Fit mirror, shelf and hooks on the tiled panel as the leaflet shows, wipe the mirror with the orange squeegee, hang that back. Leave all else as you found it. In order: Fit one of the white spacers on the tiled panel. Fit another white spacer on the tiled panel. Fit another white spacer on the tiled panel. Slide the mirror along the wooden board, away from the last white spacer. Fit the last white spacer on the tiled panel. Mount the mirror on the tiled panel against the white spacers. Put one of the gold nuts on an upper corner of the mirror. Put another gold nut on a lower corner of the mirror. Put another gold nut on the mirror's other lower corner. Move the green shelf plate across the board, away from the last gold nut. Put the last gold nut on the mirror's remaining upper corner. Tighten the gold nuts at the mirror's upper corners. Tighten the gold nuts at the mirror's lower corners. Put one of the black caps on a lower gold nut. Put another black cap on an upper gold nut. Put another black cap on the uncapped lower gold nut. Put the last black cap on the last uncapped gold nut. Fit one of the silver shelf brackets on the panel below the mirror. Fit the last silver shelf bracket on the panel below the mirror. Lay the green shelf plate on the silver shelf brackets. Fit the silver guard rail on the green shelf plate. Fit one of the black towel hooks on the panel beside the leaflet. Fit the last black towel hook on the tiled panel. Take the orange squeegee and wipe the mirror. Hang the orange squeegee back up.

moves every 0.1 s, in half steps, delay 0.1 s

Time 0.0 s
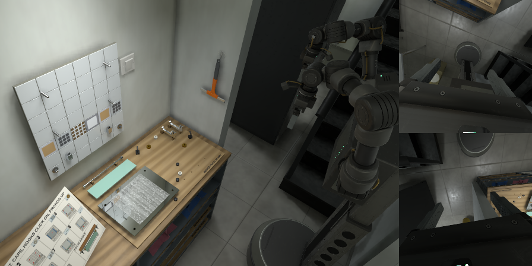C545 R653691563500600500453500412110e715627576 L620687472500600500547500588110e640615404

hold
B500500503
B500500509
B500500519
B500500529
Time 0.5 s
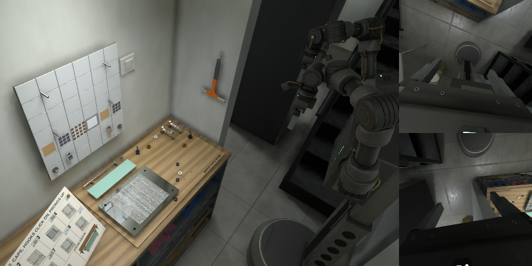C545 R652691562500600500454500411110e714627576 L620687470500600500546500589110e641615403

L499500496 B500500537
R497500495 B500500545
B500500553
L500500498 B500500561
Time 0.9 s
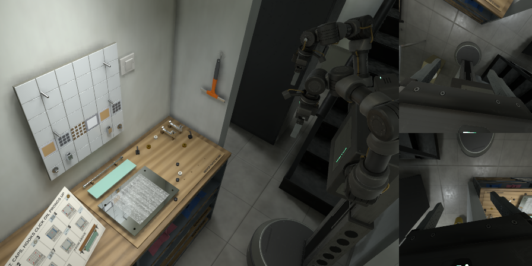C545 R639691553500600500465500406110e701627575 L619687458500600500535500594110e647615395

B500500567
B500500571
R500498498 B500500575
B500500579
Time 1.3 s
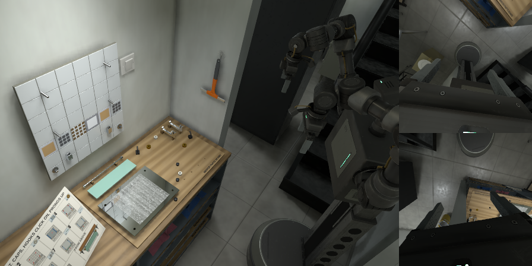C545 R621691536500600500485500401110e678627570 L621687438500600500515500599110e661615383

B500500580
B500500582
B500500582
R500500498 B500500580
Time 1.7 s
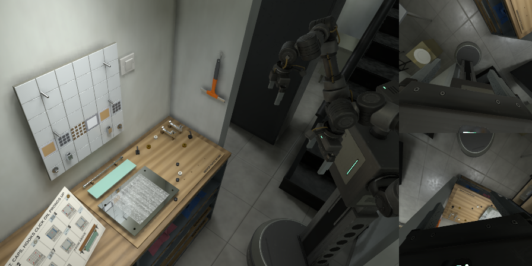C545 R605691510500600500509500400110e652627558 L628687416500600500491500600110e680615372

B500500578
B500500573
R502500502 B500500570
B500500564
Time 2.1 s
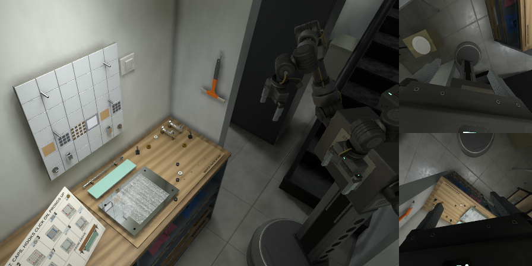C545 R596691483500600500532500405110e631627540 L640687397500600500468500595110e701615366

B500500557
B500500550
B500500542
R500500502 B500500532
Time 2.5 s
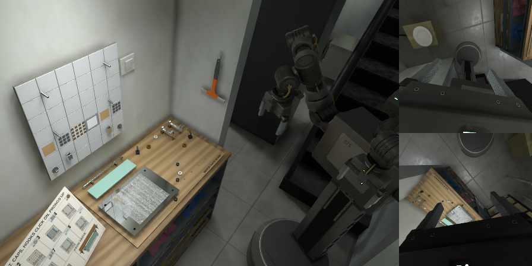C545 R594691463500600500547500412110e618627524 L652687385500600500453500588110e718615365

R499500504 B500500523
B500500514
R499500504 L497500504
hold
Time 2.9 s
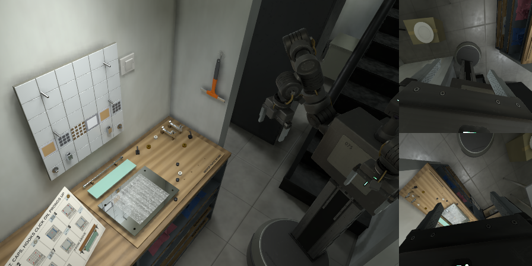C545 R594691456500600500553500415110e613627516 L656687382500600500447500585110e725615365

hold
hold
hold
hold
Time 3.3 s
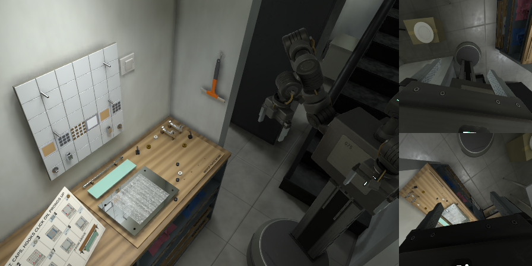C545 R594691456500600500553500415110e613627516 L656687382500600500447500585110e725615366

B502500500
B506500500
B512500500
B519500500
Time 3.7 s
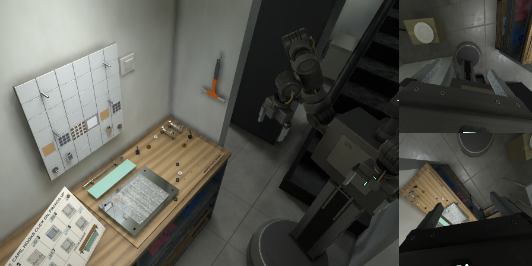C545 R593691456500600500553500415110e612627516 L655687381500600500447500585110e724615365

B525500500
B530500500
B536500500
B542500499
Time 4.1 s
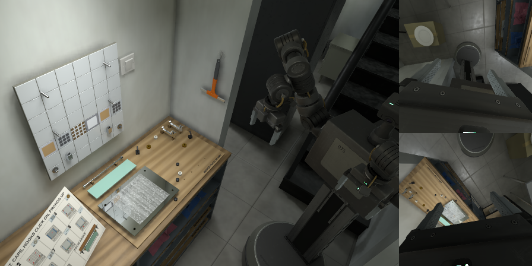C545 R583691449500600500553500415110e603627511 L645687375500600500447500585110e715615360

B547500499
B552500499
B556500500
B559500500
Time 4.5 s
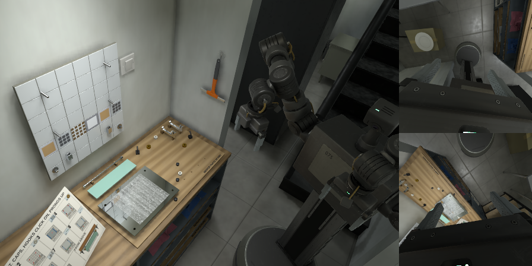C545 R565691439500600500552500415110e586627500 L627687364500600500448500585110e698615349

B564500499
B566500499
B569500499
B570500499
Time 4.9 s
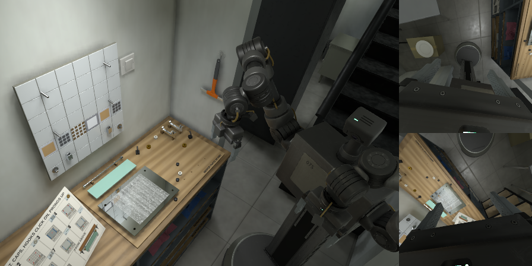C545 R541691424500600500552500415110e563627486 L603687350500600500448500585110e675615335

B572500499
B574500499
B573500499
B573500500
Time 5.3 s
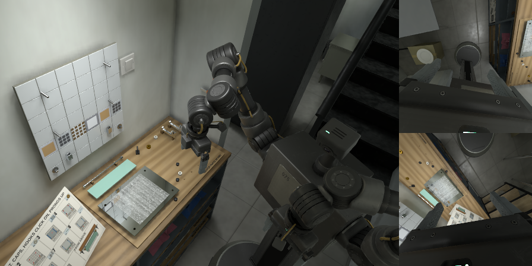C545 R514691408500600500552500415110e537627470 L575687333500600500448500585110e648615318

B573500500
B572500499
B570500499
B568500499
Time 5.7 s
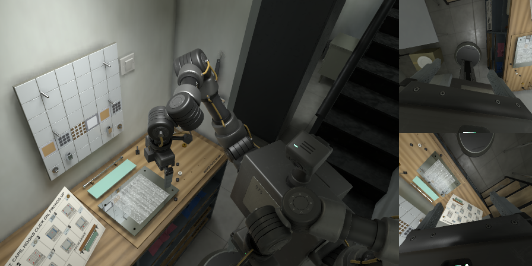C545 R487691392500600500552500415110e510627454 L549687317500600500448500585110e621615302

B565500499
B562500499
B557500500
B553500500
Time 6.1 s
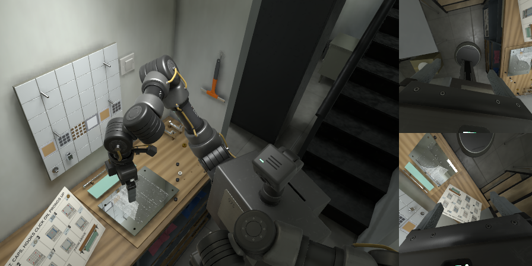C545 R463691377500600500552500414110e486627439 L524687302500600500448500586110e596615287

B548500499
B543500499
B539500500
B534500500
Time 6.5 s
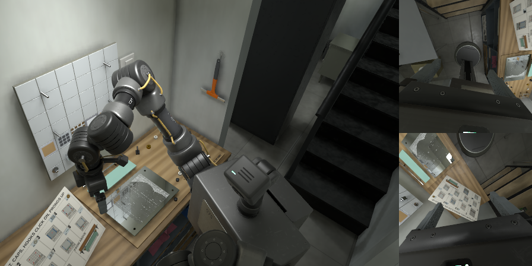C545 R445691367500600500552500414110e467627428 L507687292500600500448500586110e578615276

B528500500
B521500500
B515500500
B508500500
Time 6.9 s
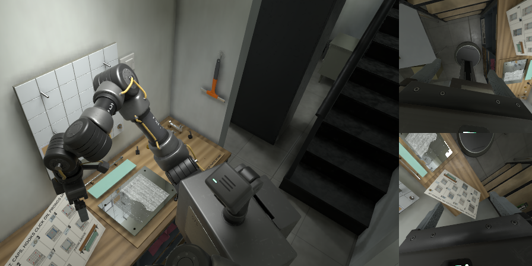C545 R435691361500600500552500414110e457627422 L497687286500600500448500586110e567615270

B503500499
B500500494
B500500486
B500500476
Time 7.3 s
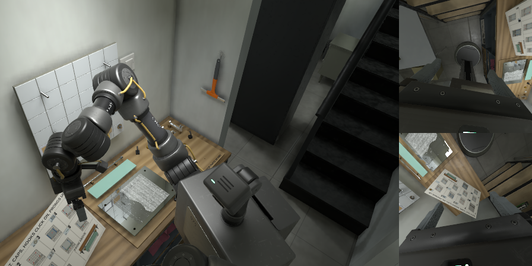C545 R435691362500600500551500414110e455627421 L496687286500600500449500586110e564615269

L496500501 B500500467
R497502504 B500500459
B500500452
B500500444
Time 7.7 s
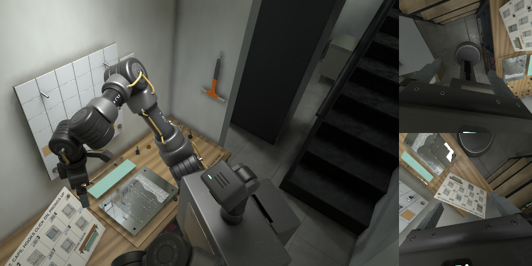C545 R435691375500600500541500409110e461627431 L487687293500600500459500591110e555615268

R502498502 L502500502 B500500437
B500500433
B500500427
B500500424
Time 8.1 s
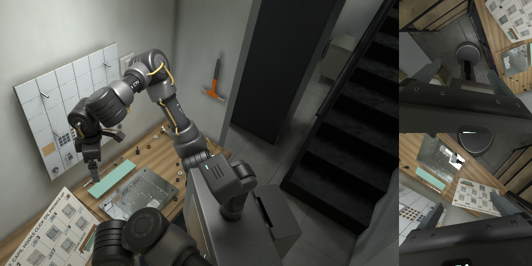C545 R441691399500600500523500403110e476627447 L476687308500600500477500597110e538615270

B500500420
L502498502 B500500419
B500500418
B500500418
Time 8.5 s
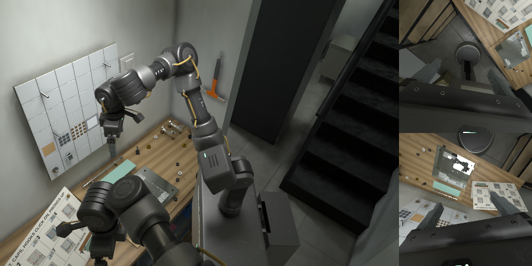C545 R453691426500600500499500400110e498627464 L465687329500600500501500600110e517615277

R502500500 B500500420
B500500422
B500500426
L500500498 B500500429
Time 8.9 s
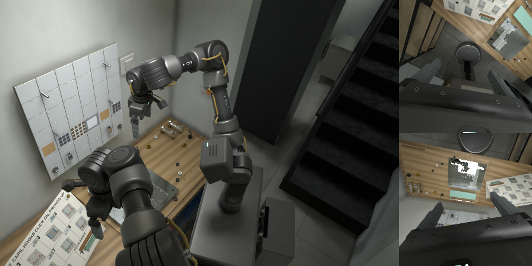C545 R472691449500600500475500403110e525628475 L460687352500600500525500597110e498615289

B500500435
B500500441
L500500498 B500500448
R498498498 B500500455
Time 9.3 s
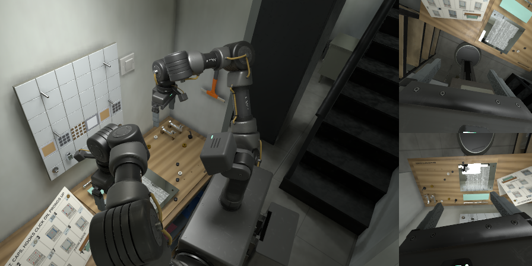C545 R490691463500600500457500410110e548628479 L461687371500600500543500590110e485615302

B500500463
R498500498 B500500472
B500500481
R498500498 L499500496 B500500490
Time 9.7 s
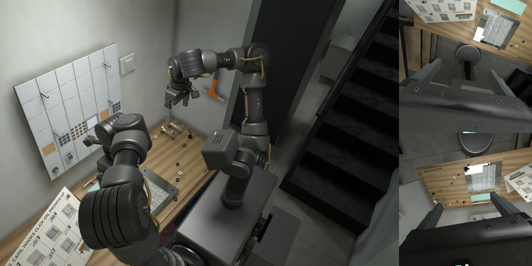C545 R501691470500600500448500415110e562627479 L462687381500600500552500585110e479615311

hold
hold
R498500498
hold
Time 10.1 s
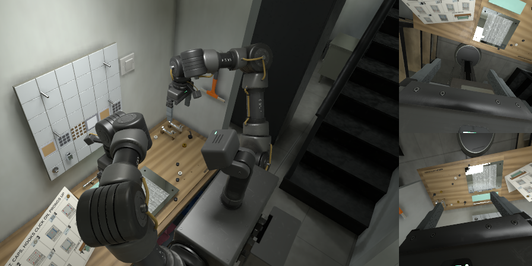C545 R502691470500600500447500415110e564627479 L462687381500600500553500585110e478615312

hold
hold
R503526506498490502492e513506510
R505554511498480502478e518518529
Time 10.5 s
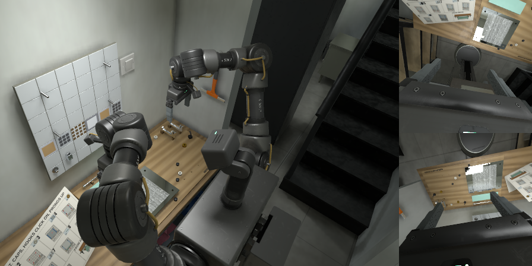C545 R501691470500600500447500415110e564627479 L462687381500600500553500585110e478615312

R509582519495470503500e519538553
R511598526493464505479e517552567
R512608528493460507500
R511606526495460507485
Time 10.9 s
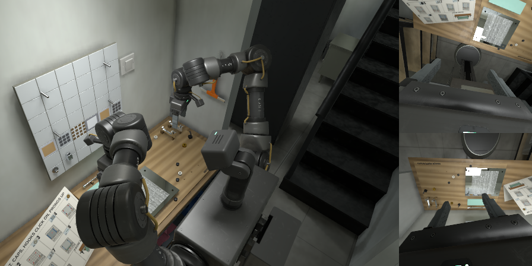C545 R503709474498600496468496406074e567634488 L462687381500600500553500585110e478615312

R511608524495460507500
R511608522495460507486
R511606522495460509500e508582560
R511606526497462510490
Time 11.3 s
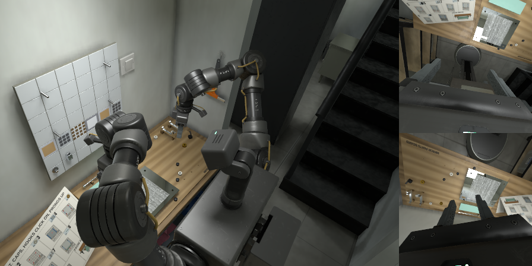C545 R505731479495599491496491400047e569648501 L462687381500600500553500585110e478615312

R513606526497462510500e509590552
R513608526497460510500e512594548
R511606524497460510500e513588540
R511606524498462512500e515592534
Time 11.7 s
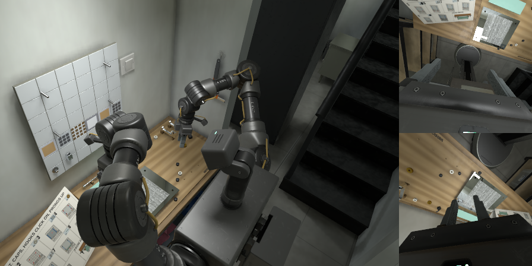C545 R508753484491599486525489404037e570666512 L462687381500600500553500585110e478615312

R511606524498462512500
R513608526498462512500
R511608526498460512500e518584519
R511606526498460514500
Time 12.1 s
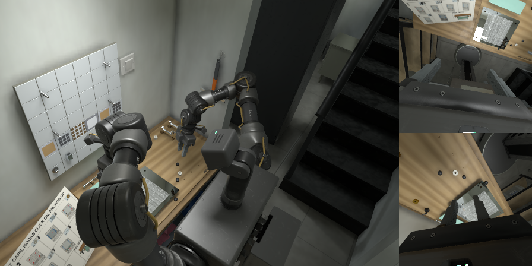C545 R510775489488598482551490414037e573684518 L462687381500600500553500585110e478614312

R511606526500462514500
R511604526500464514500
R509594521500466514500
R507578519500472512500e508552501
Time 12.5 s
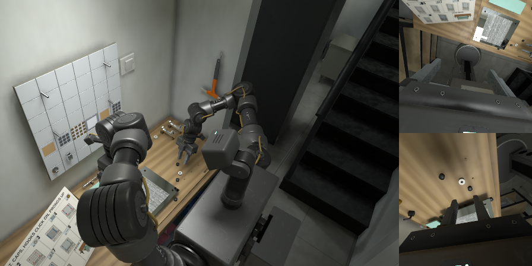C545 R512797494485596477572495431037e576699520 L462687381500600500553500585110e478615312

R506556515501480508500
R503538510501486506500
R499520504
R500508500
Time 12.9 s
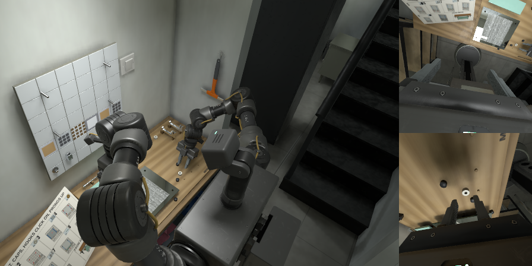C545 R513808497483595475581499442037e576707520 L462687381500600500553500585110e478614312

hold
R500500500500500500500
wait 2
R495522493
R492544485
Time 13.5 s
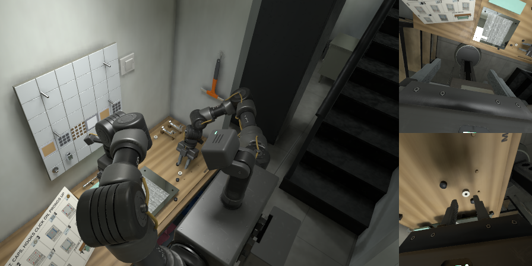C545 R513809497483595475582500442037e576707520 L462687381500600500553500585110e478615312

R491556481
R490552483500500502500
R493534491
R499512496
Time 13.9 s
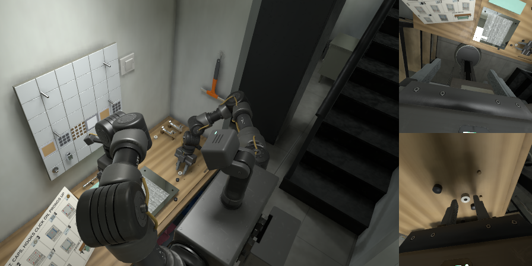C545 R511819494482595475582500442037e571713520 L462687381500600500553500585110e478614312

hold
R500498500500500500475
R500500500
hold
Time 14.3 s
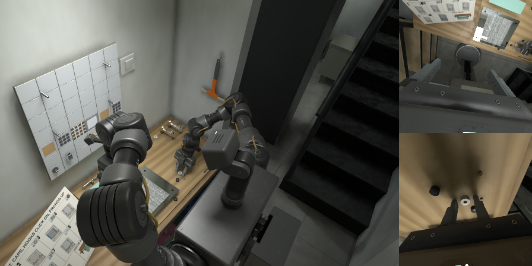C545 R511820493482595475582500442037e571714520 L462687381500600500553500585110e478614312

hold
hold
hold
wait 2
R505472507
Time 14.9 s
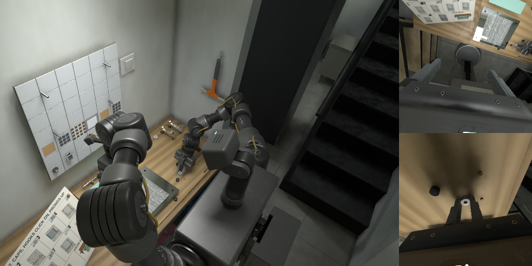C545 R511820493482595475582500442021e571715520 L462687381500600500553500585110e478615312

R508444515
R506416517500498502500
R497402510501498504500e534448503
R469406490508494513500e518452502
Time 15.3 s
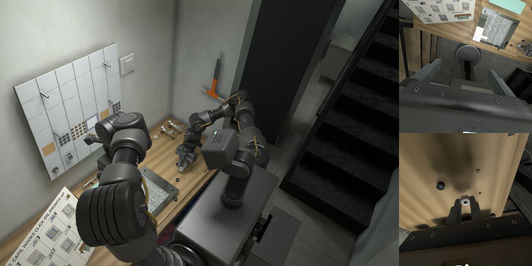C545 R512811496481595475582501442021e576709520 L462687381500600500553500585110e478615312

R440420470513490524500e500464500
R419428457516488528500e480478499
R413432454516488528500e472484500
R412434452518488529500e456480498
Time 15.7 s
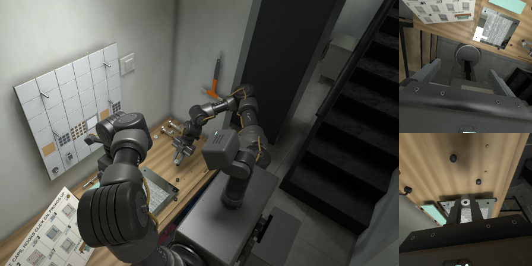C545 R502793491469593481584517448021e577702520 L462687381500600500553500585110e478615312

R412432452520488531500e448476495
R412430450520488531500e441474492
R414430450520490529500
R414430452521490527500
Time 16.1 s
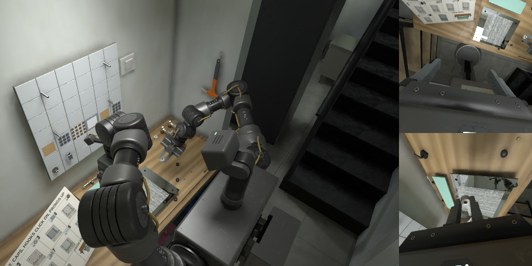C545 R484779482452587490582541459021e567697520 L462687381500600500553500585110e478615312

R414432452522490527500
R414432452525490526500
R416432452525492526500
R414430452525492526500e405454457
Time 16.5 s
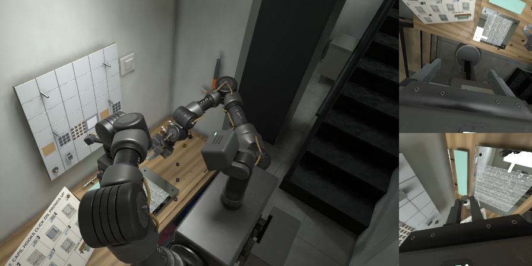C545 R467765472437578499575561473021e551691516 L462687381500600500553500585110e478615312

R416430452527494526500
R416428452527494526500
R418432450527496524500
R416428452529496522500
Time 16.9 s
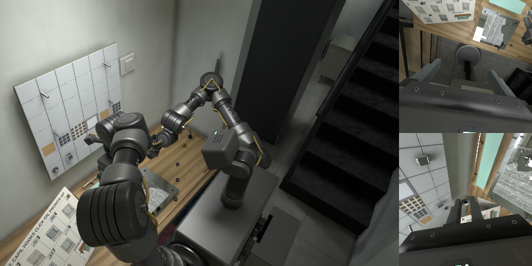C545 R449751462424564509563576489021e532682506 L462687381500600500553500585110e478615312

R416428452529496522500e418450418
R416428452529498522500
R418428450529498522500
R420428451529500522500
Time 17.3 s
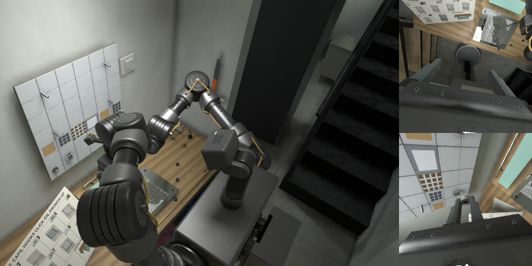C545 R432736452415549519551586507021e515672490 L462687381500600500553500585110e478615312

R420428453529500522500
R420430453530502520500e448474406
R420430453532502520500e453476405
R431438456528502518500
